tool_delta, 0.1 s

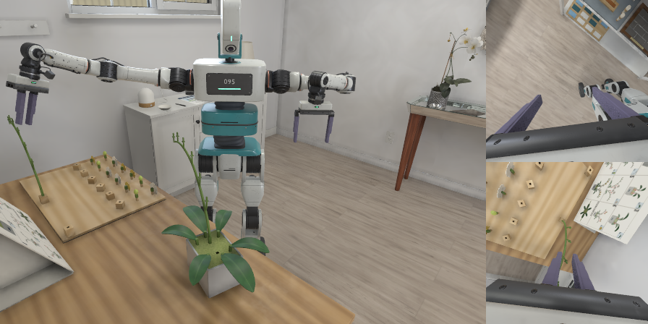R -820 390 1135, -23 94 -26, -35 -33 -88, 26. L 308 495 1276, 0 100 0, -100 0 -2, 128. Base. Camera 713, 1 43 90, 100 -2 0

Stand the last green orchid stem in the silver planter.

R502499509 L500500500 B500500500
